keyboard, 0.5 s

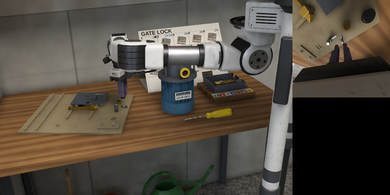R -126 585 1346, 0 100 0, 45 0 89, 14. Base. Camera 663, -2 41 91, 100 5 0

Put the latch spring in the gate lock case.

> a1 f44 w4
